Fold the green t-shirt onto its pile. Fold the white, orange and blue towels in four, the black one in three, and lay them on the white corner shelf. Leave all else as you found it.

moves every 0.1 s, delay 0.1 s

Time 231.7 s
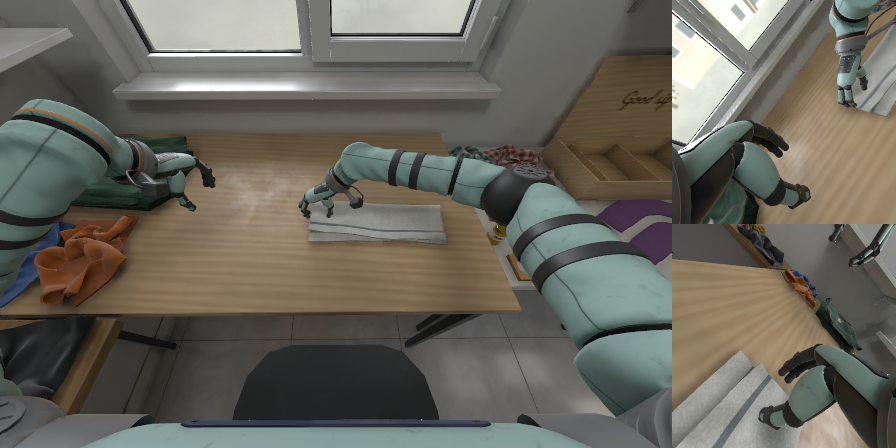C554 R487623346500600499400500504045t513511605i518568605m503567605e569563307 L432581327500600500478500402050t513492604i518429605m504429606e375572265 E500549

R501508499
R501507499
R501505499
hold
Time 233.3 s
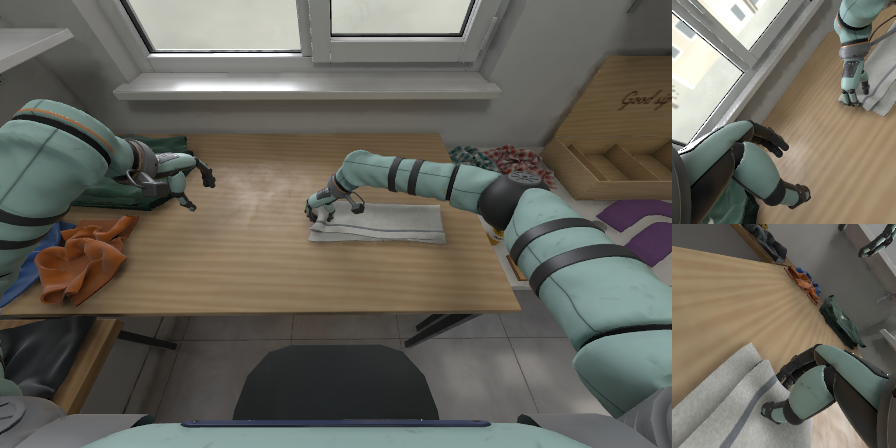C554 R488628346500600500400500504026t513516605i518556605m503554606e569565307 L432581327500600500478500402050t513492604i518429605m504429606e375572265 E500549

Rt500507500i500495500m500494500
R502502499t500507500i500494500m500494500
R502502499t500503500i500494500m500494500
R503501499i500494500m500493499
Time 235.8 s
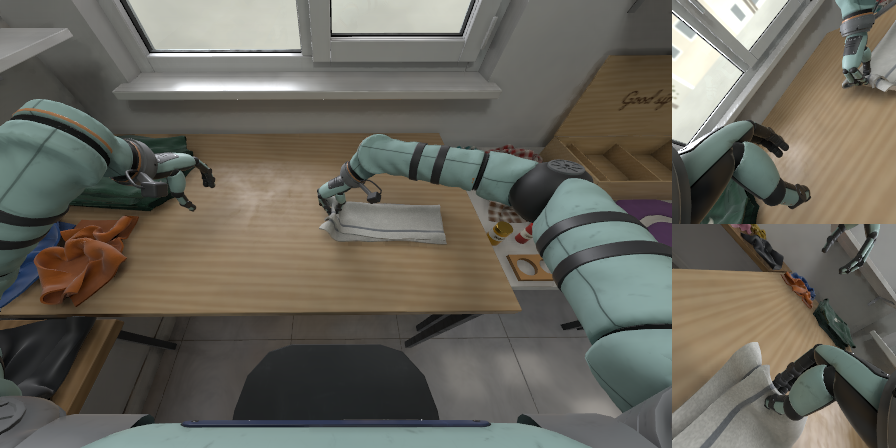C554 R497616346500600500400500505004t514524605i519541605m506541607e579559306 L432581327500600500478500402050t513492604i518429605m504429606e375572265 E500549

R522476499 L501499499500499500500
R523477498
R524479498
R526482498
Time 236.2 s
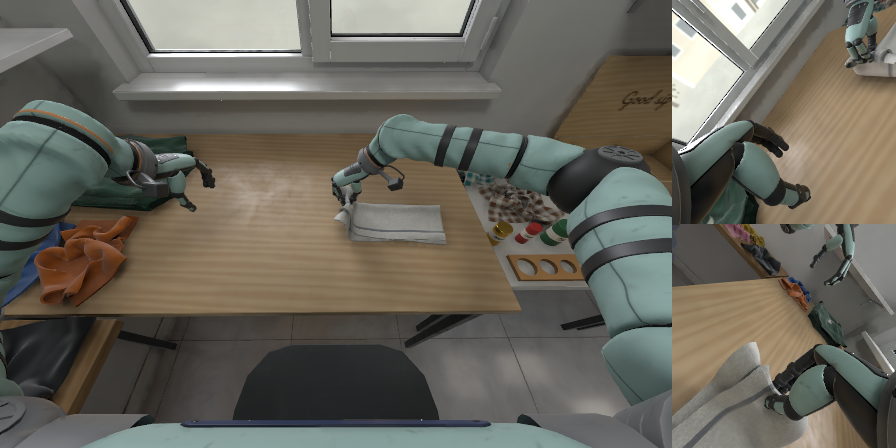C554 R506606345500600500400500505004t514524605i519541605m506541607e588552304 L432581327500600500479500402050t513492604i518429605m504429606e375573265 E500549

R528485498
R528487498
R526490498500501500500
R523492498
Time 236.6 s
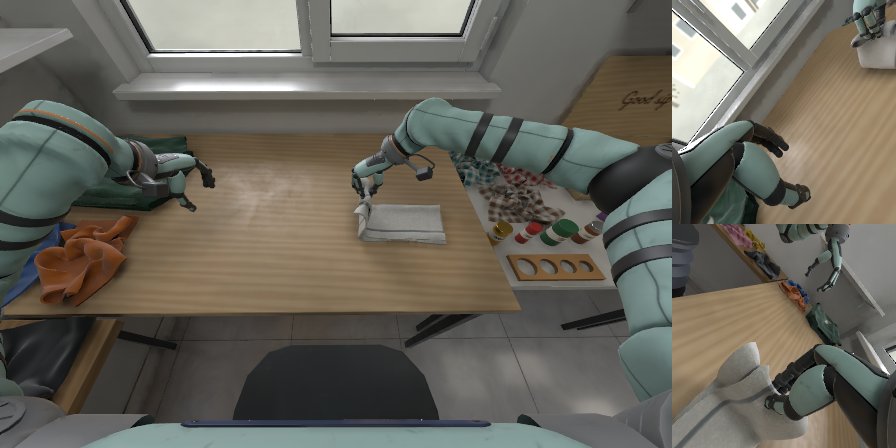C554 R518600345500600500400500505004t514524605i519541605m506541607e597548299 L432581327500600500479500402050t513492604i518429605m504429606e375573265 E500549

R518495498
R513497499
R507497499
R502498499
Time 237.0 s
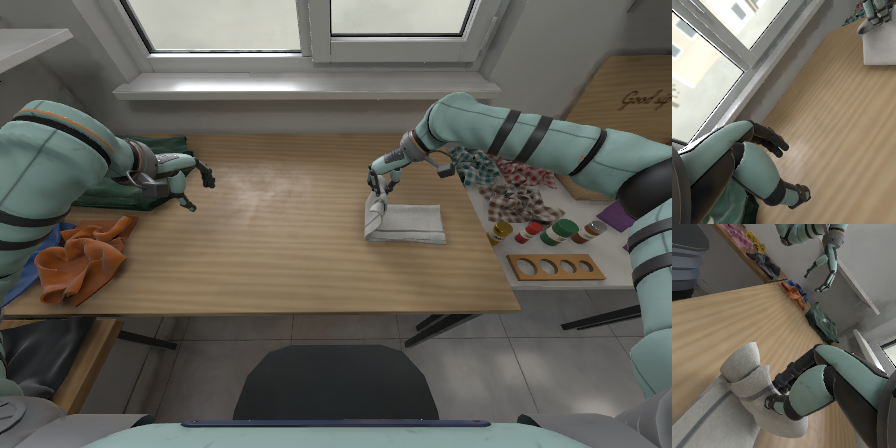C554 R526598345500600500400500506004t514524605i519541605m506541607e602547296 L432581327500600500479500402050t513492604i518429605m504429606e375573265 E500549

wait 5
R500499499
hold
hold
R504499498
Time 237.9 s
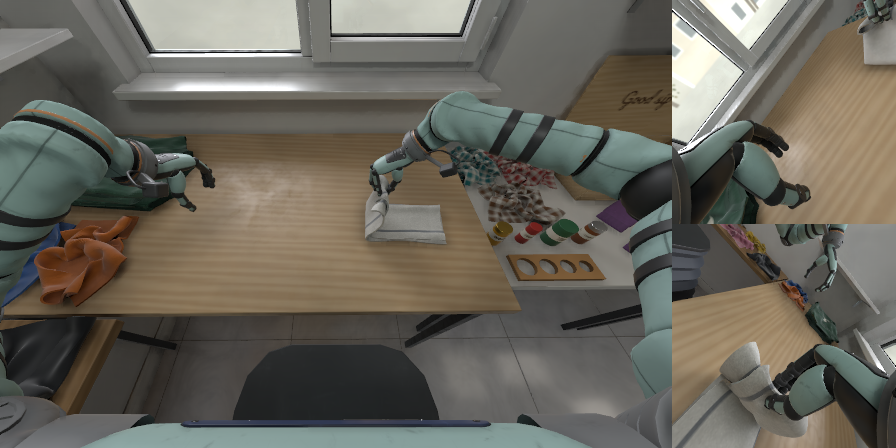C554 R526598345500600500400500506004t514524605i519541605m506541607e602547296 L432581327500600500479500402050t513492604i518429605m504429606e375573265 E500549

R509500498500500501500
R514501498500500503500
R518503498500500503500
R521505497500500503500e512504490
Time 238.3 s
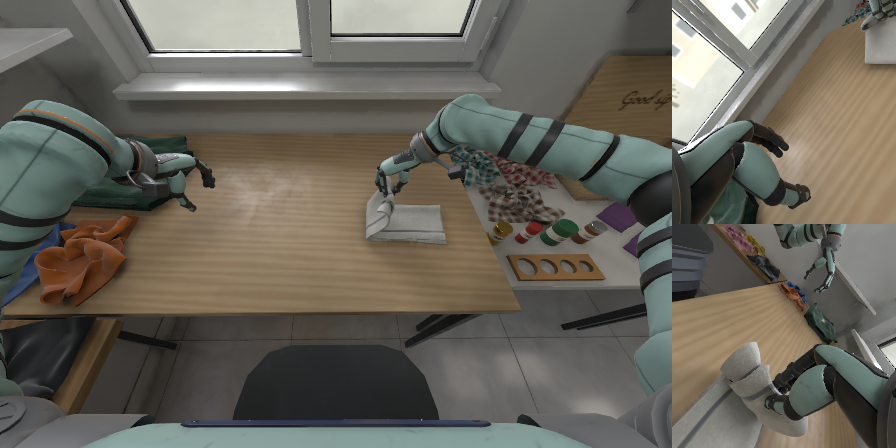C554 R531598344497600500400497506004t514524605i519541605m506541607e605548293 L432581327500600500479500402050t513492604i518429605m504429606e375573265 E500549

R523506498501501504500e513504489
R523508498501501505500
R523509498500500505500
R522511498500500505500
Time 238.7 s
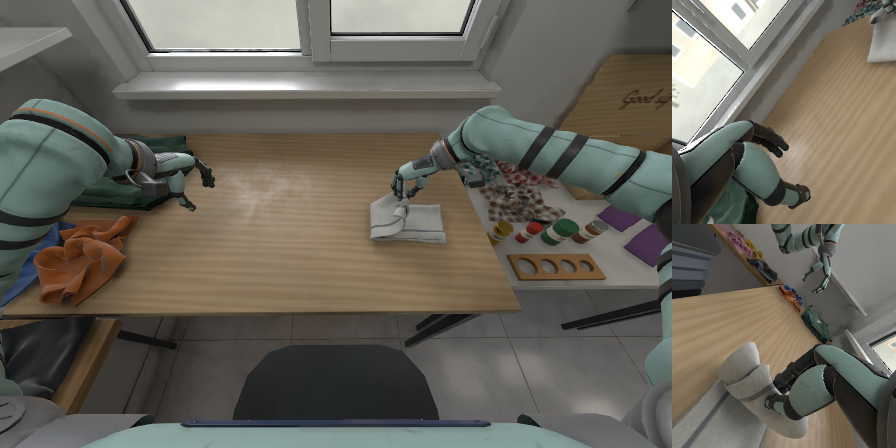C554 R540602344490600501401490507004t514524605i519541605m506541607e611550288 L432581327500600500479500402050t513492604i518429605m504429606e375573265 E500549

R521513498500501505500
R519514498500501505500
R518515498500500505500t501522493
R517516498501500505500
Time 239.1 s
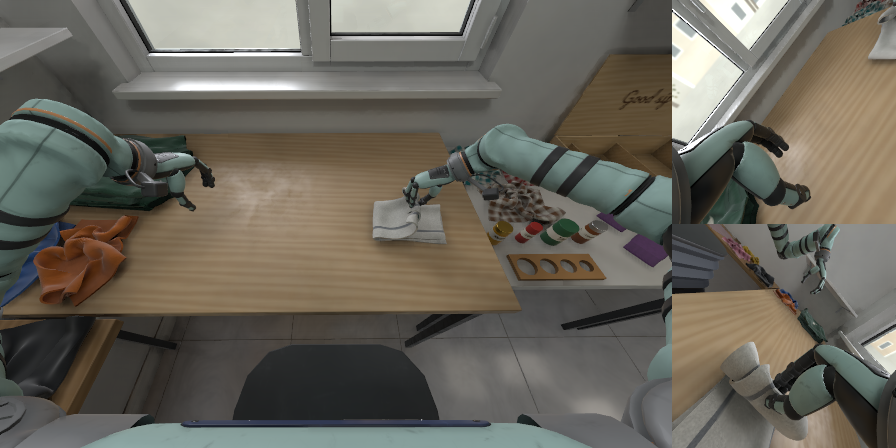C554 R549608343482598501402482508004t514524605i520541605m506541607e615556282 L432581327500600500479500402050t513492604i518429605m504429606e375573265 E500549

R515517499501500505500
R513516499500500505500
R510514498500500504500e499519494
R507511498501500503500e498518495
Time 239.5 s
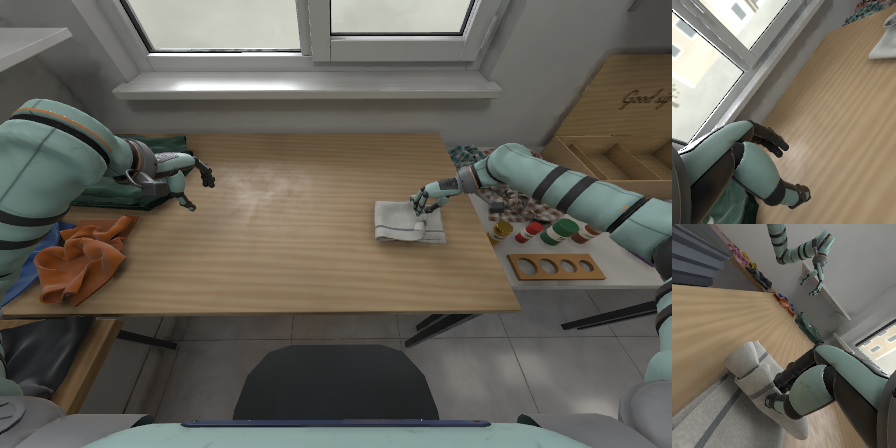C554 R555616343475597501404475507004t514525605i520542605m506542607e617562279 L432581327500600500479500402050t513492604i518429605m504429606e375573265 E500549

R506508499e498513497
R502504499
hold
R500498499
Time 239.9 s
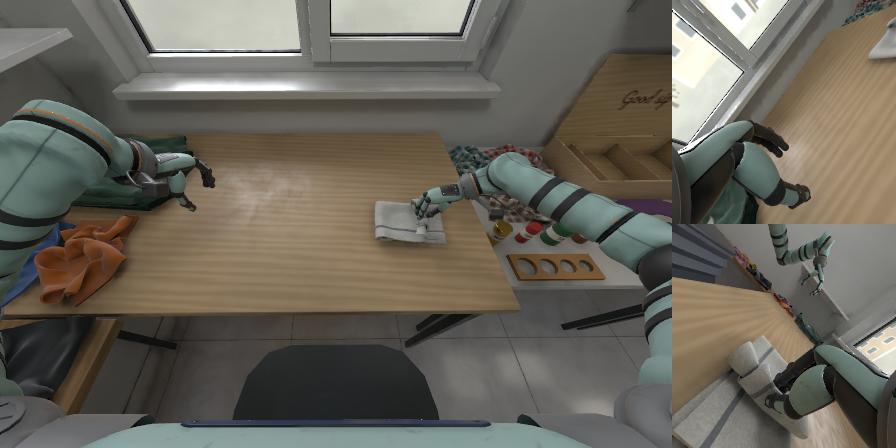C554 R557620343473596502404473507004t514525605i520542605m506542607e616568277 L432581327500600500479500402050t513492604i518429605m504429606e375573265 E500549

R500498499500500501500
hold
hold
R505496499500500503500
R509493500501500506500
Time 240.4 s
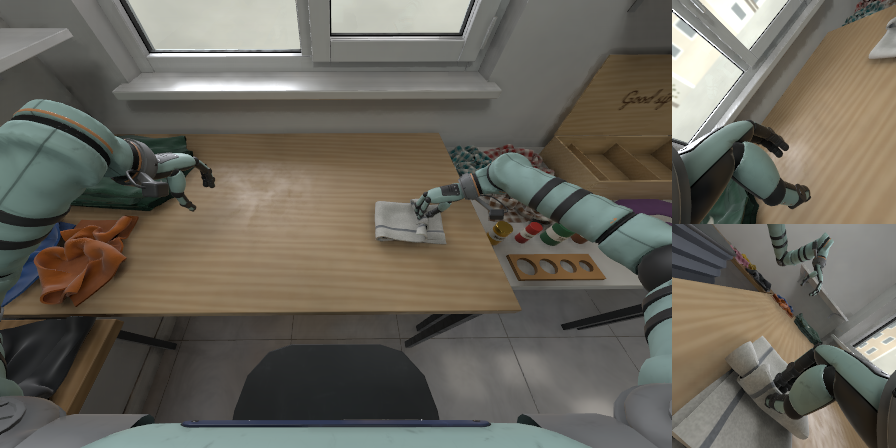C554 R557620343472596502404472507004t514525605i520542605m506542607e616568277 L432581327500600500479500402050t513492604i518429605m504429606e375573265 E500549

R510493500501500507500e500509495
R510493500500501506500e499510495
R506495500500500504500
hold
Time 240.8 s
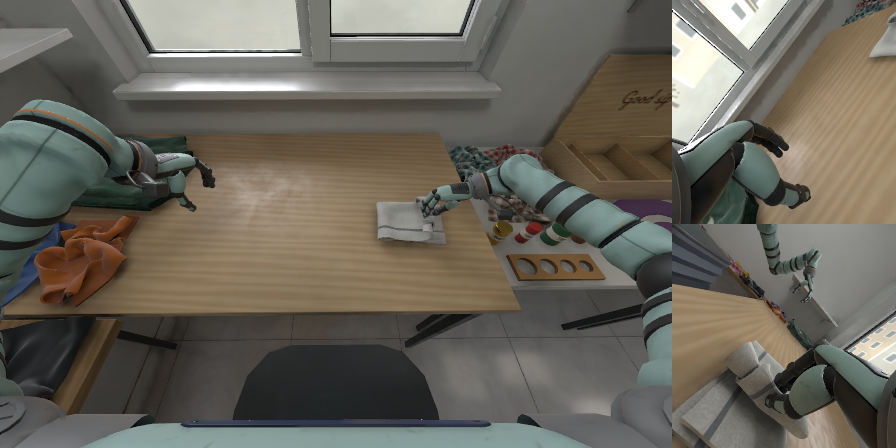C554 R561617343464593503407463507004t514525605i520542605m506542608e617571275 L432581327500600500479500402050t513492604i518429605m504429606e375573265 E500549

hold
hold
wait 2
Rt501518494i497488495m498492495
R500497499t499504498i498503500m498506498e499504500
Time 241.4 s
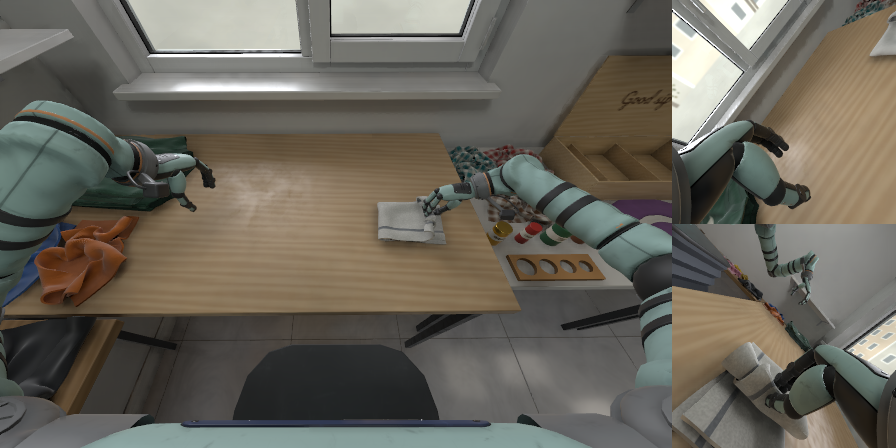C554 R561617344462593502408462507004t514525605i520542605m506542608e617572275 L432581327500600500479500402050t513492604i518429605m504429606e375573265 E500549

R500496499t499489500i498521501m499520499e499505499
R500496499t500484500i498528501m500526499e498505499
R501497498t500482500i498523498m500522498e498504499
R503498498t500490500i498514498e499504499
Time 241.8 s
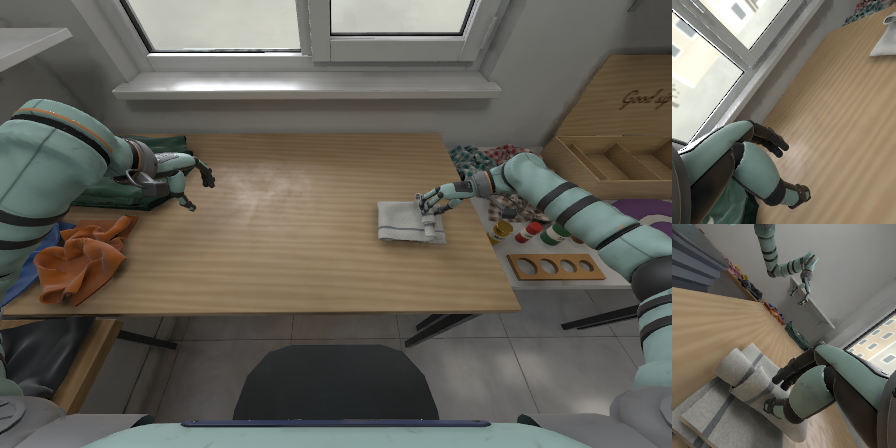C554 R561616343462592502408462507029t513517605i519558607m504559607e616573274 L432581327500600500479500402050t513492604i518429605m504429606e375573265 E500549

R504498499t500497500i499505499m500504499e498505500
R504498499e498505499
R503498499e498504499
R503498498e498504499
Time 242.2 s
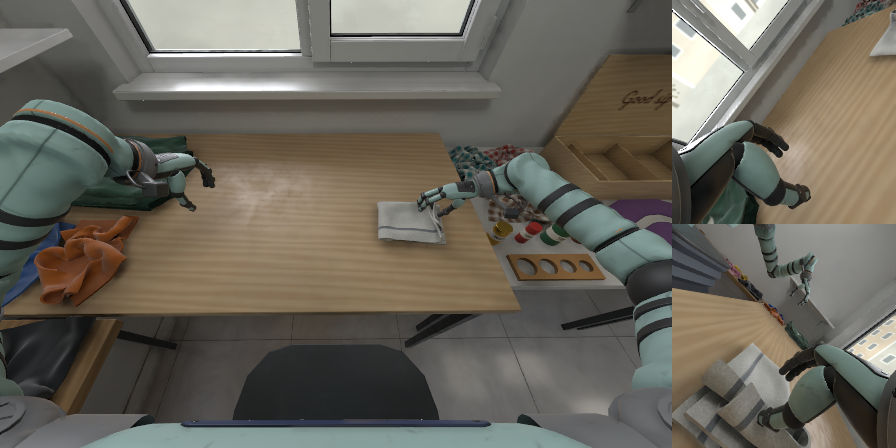C554 R563616343462592503408462507050t513508605i518570605m504571605e616575273 L432581327500600500479500402050t513492604i518429605m504429606e375573265 E500549

R504497499e499504499
R504498499e499504500
R503498499e499503500
R503497499
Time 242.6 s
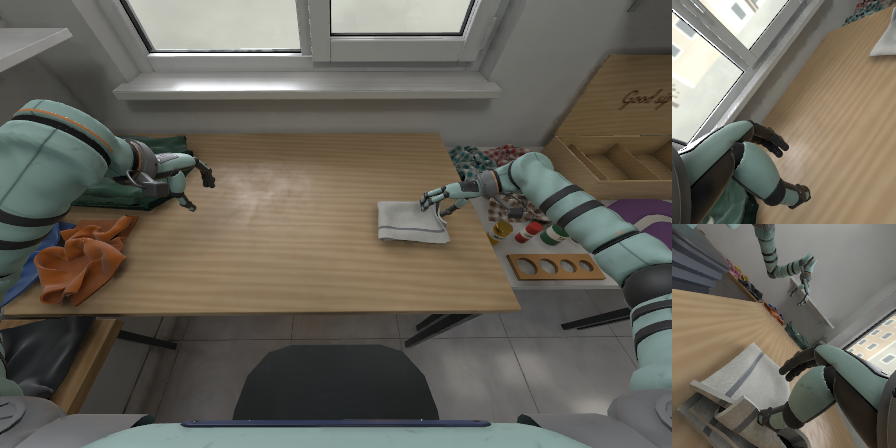C554 R565615343462592503408462507050t513508605i518570605m504571605e616576273 L432581327500600500479500402050t513492604i518429605m504429606e375573265 E500549

R503498498
R503497498
R502490499
R500483499500500499500
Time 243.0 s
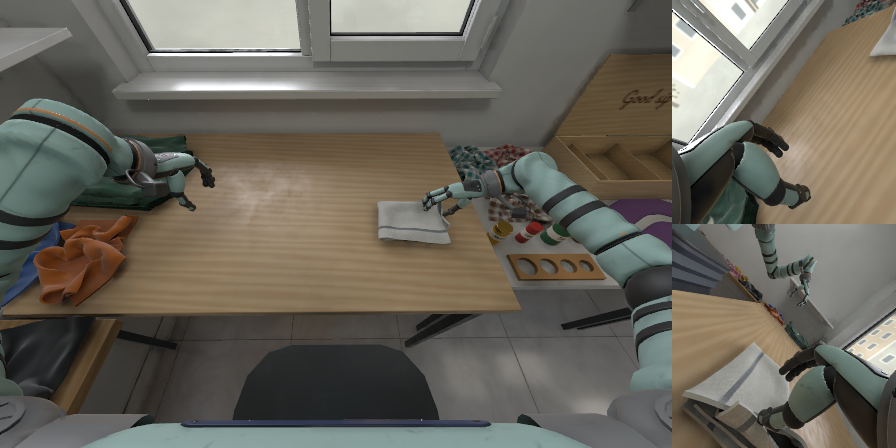C554 R566615343462592502408462507050t513508605i518570605m504571605e616576272 L432581327500600500479500402050t513492604i518429605m504429606e375573265 E500549

R498476499500500497500
R494471500500500495500
R484473501500500492500
R473480501499500490500
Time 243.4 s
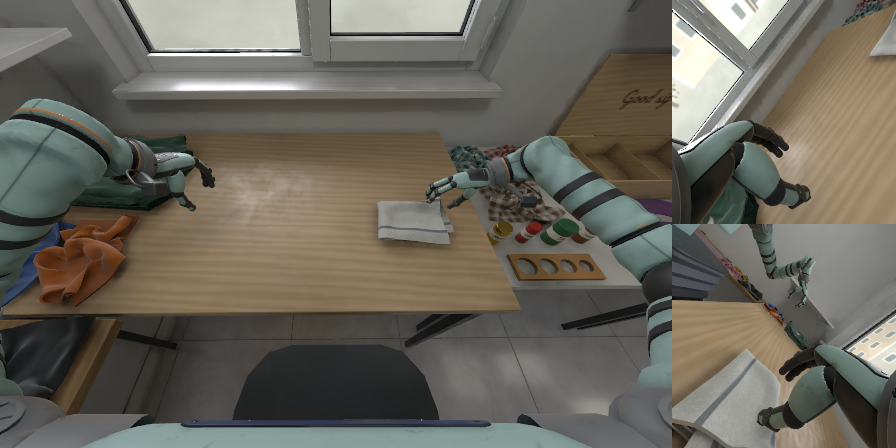C554 R565605343466594503406466507050t513508605i518570605m504571605e618570273 L432581327500600500479500402050t513492604i518429605m504429606e374573265 E500549

R467489502499500490500
R465495502499500490500
R466501501499500491500
R467506500500500492500
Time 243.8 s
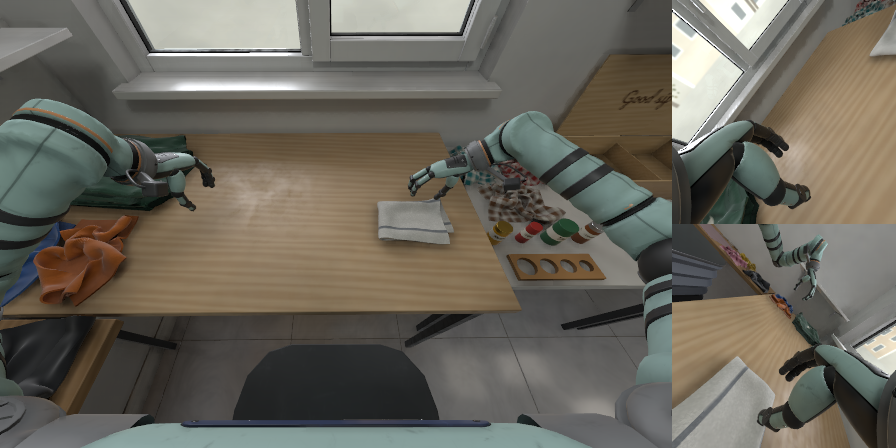C554 R552600345482598501402482507050t513508605i518570605m504570605e615566280 L432581327500600500479500402050t513492604i518429605m504429606e375573265 E500549

R468510499500500493500
R471513499500500494500
R478513499500500495500
R485510499500500497500
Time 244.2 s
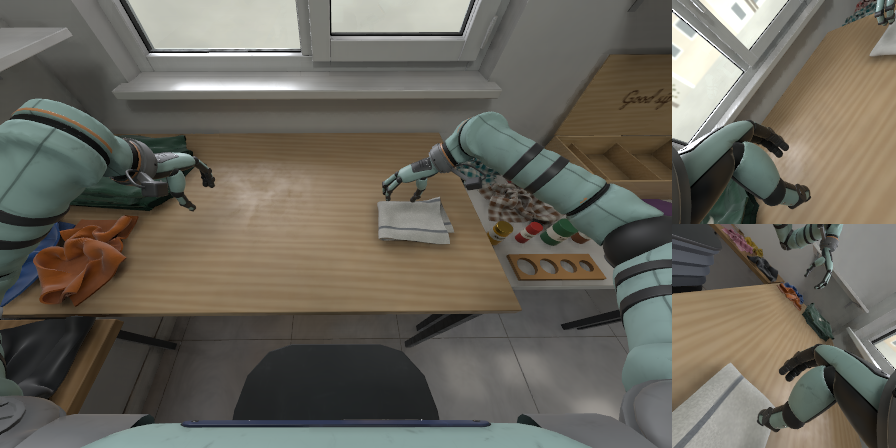C554 R539605345493600500400493507050t513508605i518570605m504570605e608567287 L432581327500600500479500402050t513492604i518429605m504429606e375573265 E500549

R493505499
hold
hold
hold
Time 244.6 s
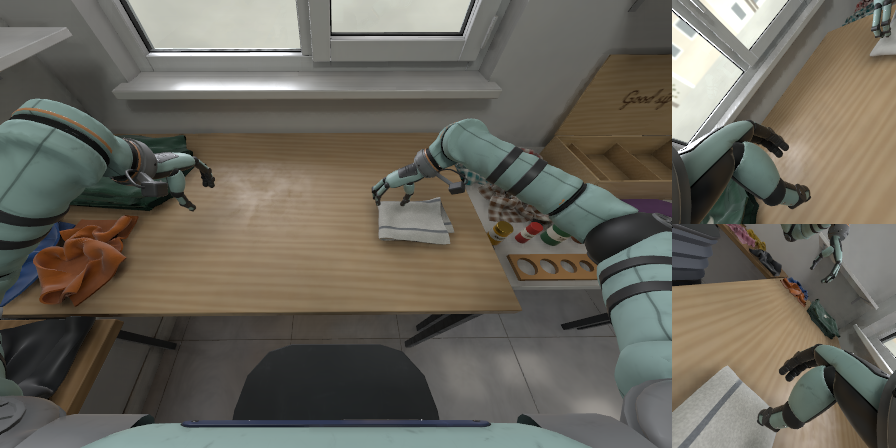C554 R535609345496600500400496507050t513508605i518570605m504570605e605568289 L432581327500600500479500402050t513492604i518429605m504429606e375573265 E500549

R499503499500500498500t500502500i500499500
R497507498500500496500t500507500i500496500m500498500
R495511498500500495500t500502500i500498500
R495514498500500494500t500505500i500497500m500498500
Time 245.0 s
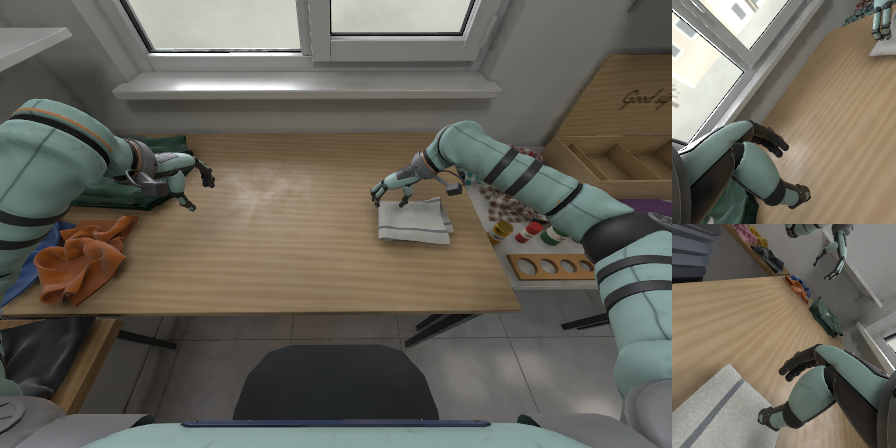C554 R534610345499600500400499507047t513510605i518569605m504570605e604568290 L432581327500600500479500402050t513492604i518429605m504429606e375573265 E500549

R494516498500500494500t500499500i500499500
R494515498500500494500
R496512498500500495500i500501500
R497508498500500496500
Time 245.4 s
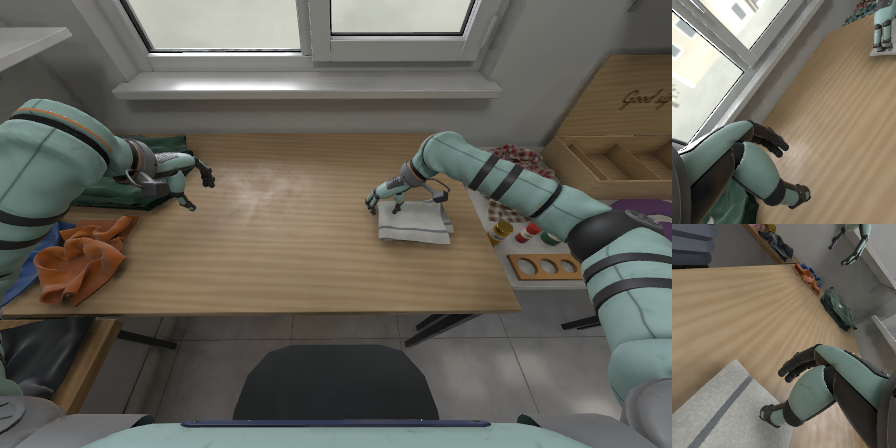C554 R532618344508600499401508507043t513512605i518567605m504568605e600570292 L432581327500600500479500402050t513492604i518429605m504429606e375573265 E500549

R499503498
R500500499
R500499499
hold
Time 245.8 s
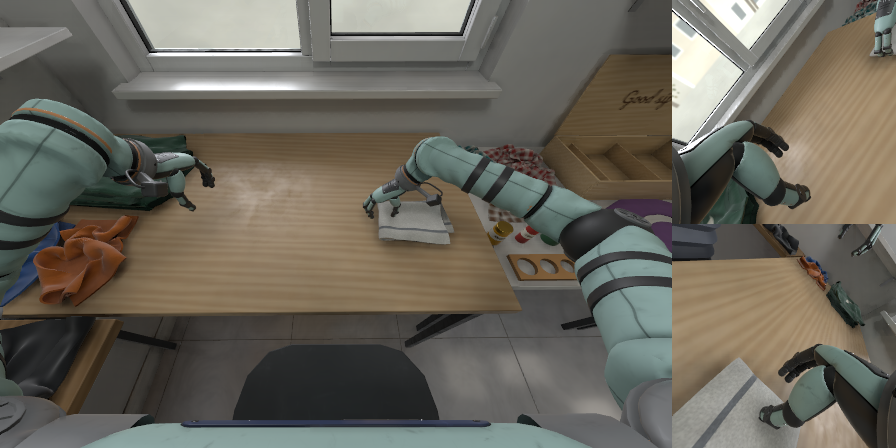C554 R531621344512599499401512507044t513511605i518568605m504568605e599570293 L432581327500600500479500402050t513492604i518429605m504429606e375573265 E500549

hold
R501501499
R502503499
R503505499
R503507499
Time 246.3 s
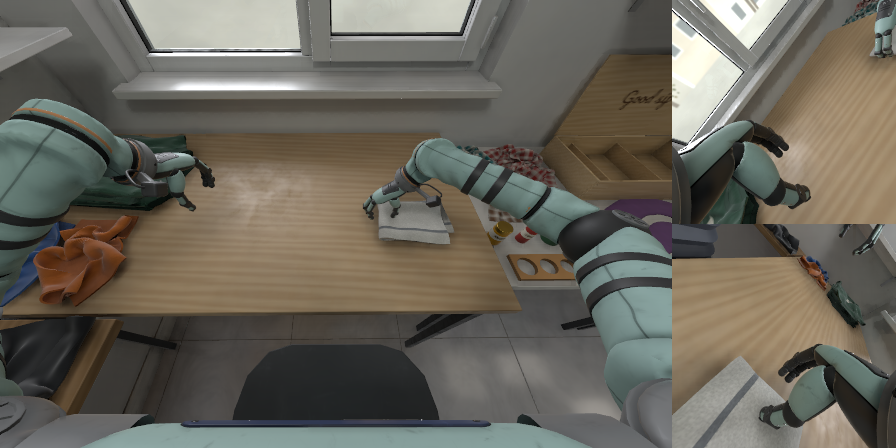C554 R531622344512599499401512507044t513511605i518568605m504568605e599571293 L432581327500600500479500402050t513492604i518429605m504429606e375573265 E500549

R502508499
R501508499
R501507499
R501505499
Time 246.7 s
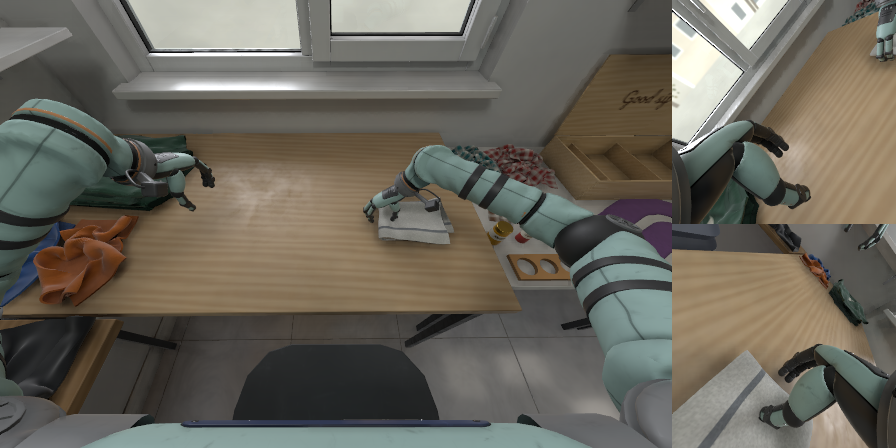C554 R532626344512599499401512507044t513511605i518568605m504568605e599573292 L432581327500600500479500402050t513492604i518429605m504429606e375573265 E500549

hold
hold
Rt500503500i500497500m500498500
R502500499500500500500t500505500i500495500m500495500
Ri500495500
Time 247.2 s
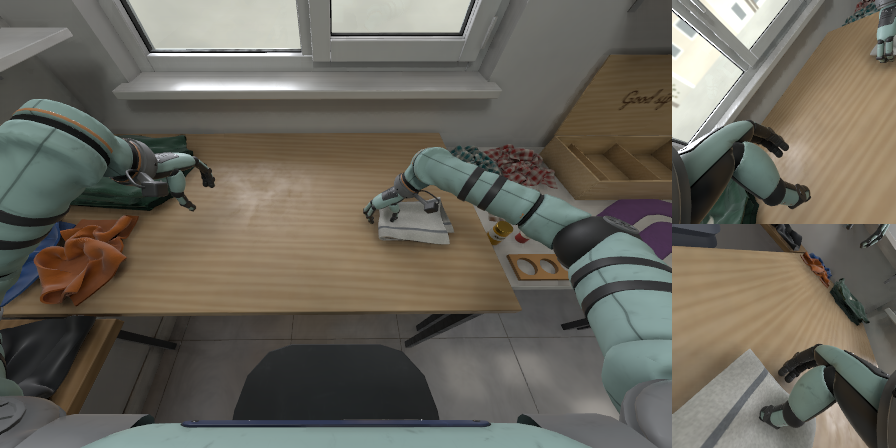C554 R532627344512599499401512507043t513512605i518567605m504568605e599574292 L432581327500600500479500402050t513492604i518429605m504429606e375573265 E500549

R502500499t500504500i500495500m500495500
R503500499t500505500i500495500m500496500
Ri500495500m500496500
R502501498t500504500i500494500m500496500
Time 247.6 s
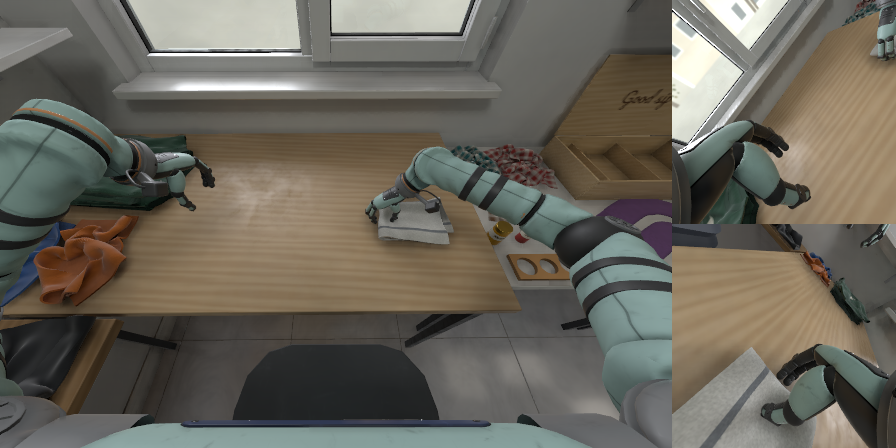C554 R533627344512599499401512507033t513515605i518561605m504562605e599574292 L432581327500600500479500402050t513492604i518429605m504429606e375573265 E500549

R502501498t500505500i500494500m500496500
R503500499i500494500m500496500
Rt501506500i500494500m500496501
R503501499i500493499m500496500
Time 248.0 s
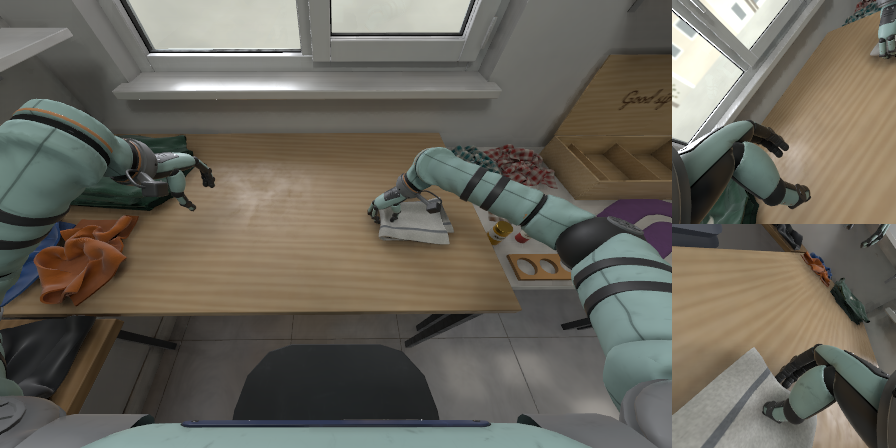C554 R534627344512599499401512507025t512518605i518555606m504557605e599573292 L432581327500600500479500402050t513492604i518429605m504429606e375573265 E500549

R503501499i500492499m500495500
R503501499t500501499i500492499m500494499
Ri500498500m500495500
R503502499m500495500
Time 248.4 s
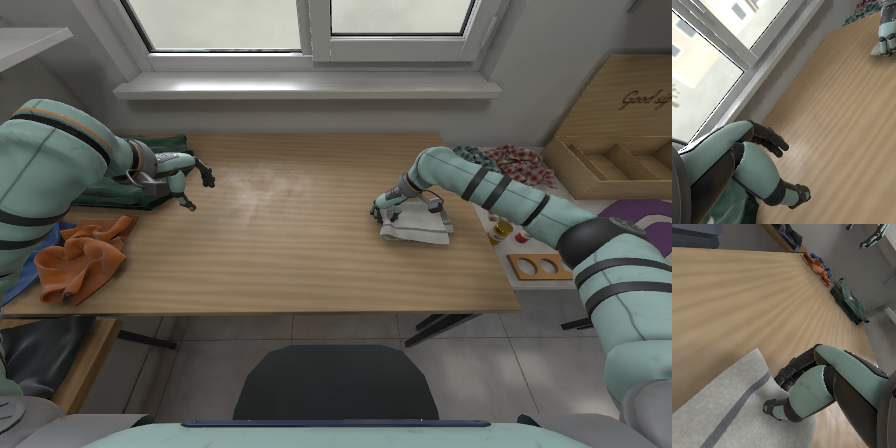C554 R534627344512599499401512507019t512519605i518550606m504552605e600573291 L432581327500600500479500402050t513492604i518429605m504429606e375573265 E500549

R504501499i500501499m500495500
R504501499t500501500m500494499
Rm500493499
R503501499
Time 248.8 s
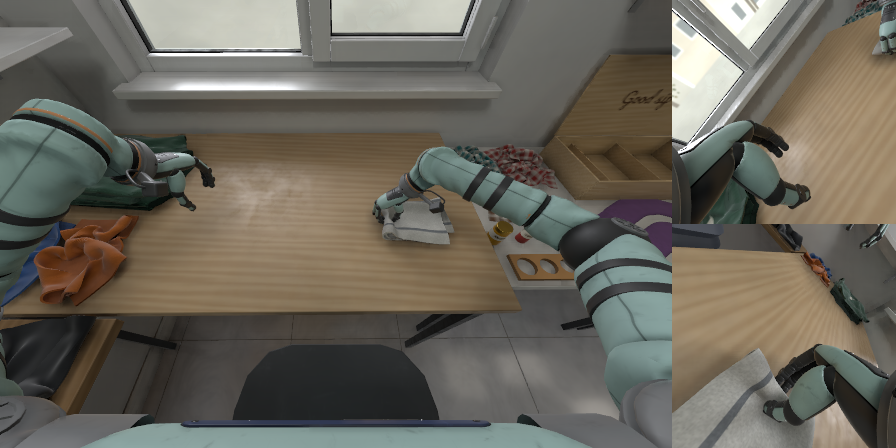C554 R535627344512599499401512507018t512518604i518551605m504548606e600573291 L432581327500600500479500402050t513492604i518429605m504429606e375573265 E500549

Rt501506499i500497499m500498498
Rt501514497i499492497m500496497
Rt502521495i499488496m500494496
Rt502521495i499489496m500493497
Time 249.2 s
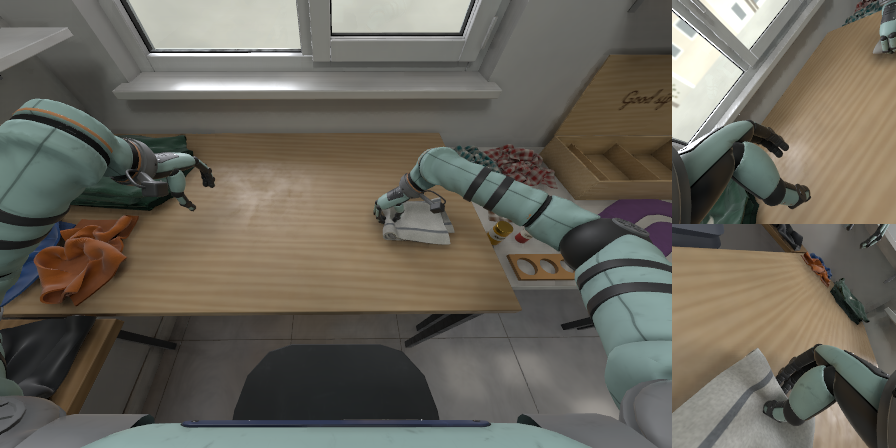C554 R535627344512599499401512507016t512519604i518549605m504546605e601573291 L432581327500600500479500402050t513492604i518429605m504429606e375573265 E500549

hold
Ri500491496m501493497
Rt502516495i500490496m501492497
R500500499
R501495498500500501500t501517495
R501488498i499490496m500492497
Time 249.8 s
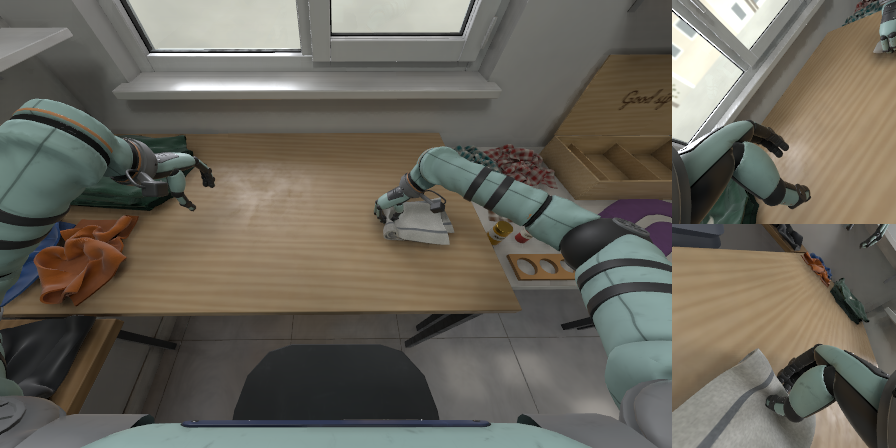C554 R535626344512599499401512507008t513524604i518546604m504545605e600573291 L432581327500600500479500402050t513492604i518429605m504429606e375573265 E500549

R501479499500500502500i499489496m500492497
R500471499500500503500t501517494
R500466499500500503500t501518494i499489496m500492496
R501462499500500503500i499489496m500491496
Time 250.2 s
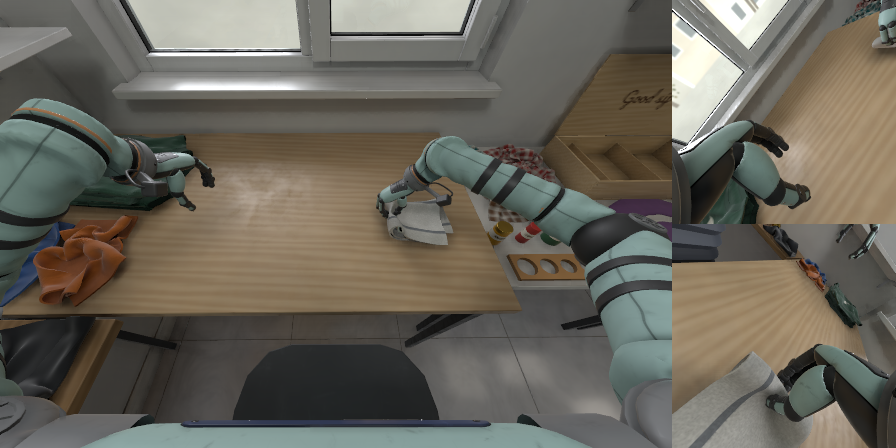C554 R535618344509600499401510507007t513525604i518545604m504544606e602569290 L432581327500600500479500402050t513492604i518429605m504429606e375573265 E500549

R501460499500500503500e506479501
R502460499500500503500t502519494i499488495e505478502
R504461499500500503500i498488495m501491496
R506462498t502520494
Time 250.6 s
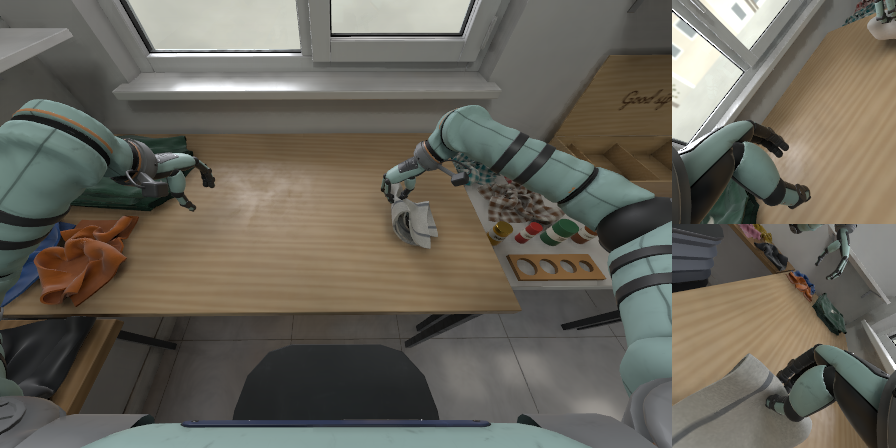C554 R536602344505600500400505507006t513525604i519544605m503543606e606561291 L432581327500600500479500402050t513492604i518429605m504429606e375573265 E500549

R509462497500500502500
R511463497500500502500i499487495m501491496
R511468497500500502500t502521493
R510471498m502490495
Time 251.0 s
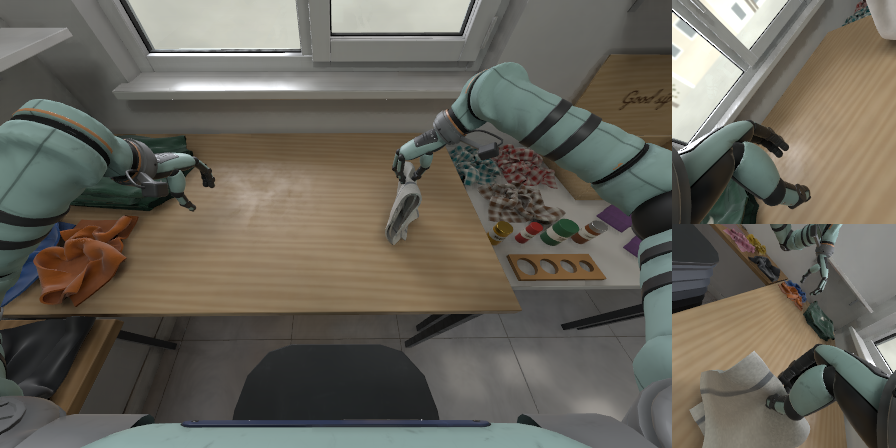C554 R539585343502600500400502507006t513525604i516545605m502543606e609552290 L432581327500600500479500402050t513492604i518429605m504429606e375573265 E500549

R508477498500500501500i502486494
R506484498
R504491499m501490495
hold
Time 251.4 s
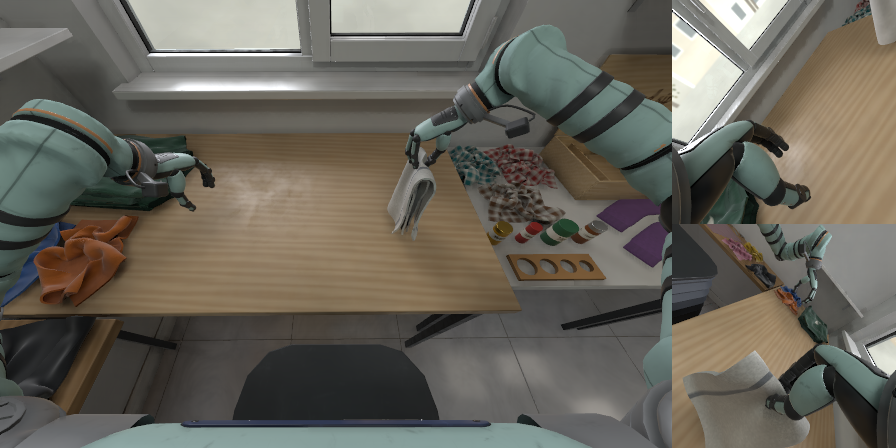C554 R543576343500600500400500507006t513525605i515544605m503542606e611547288 L432581327500600500479500402050t513492604i518429605m504429606e375573265 E500549

hold
Rt502522492
hold
hold
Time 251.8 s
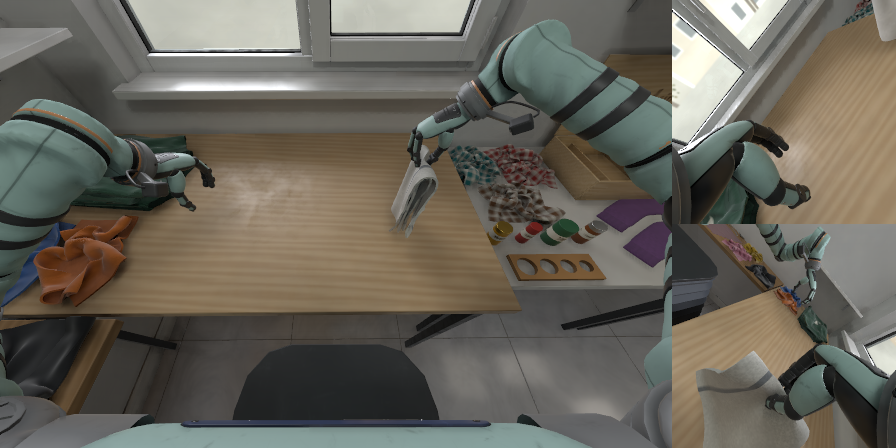C554 R543575343500600500400500507005t513524605i515544605m501541606e611547288 L432581327500600500479500402050t513492604i518429605m504429606e375573265 E500549

hold
hold
hold
hold
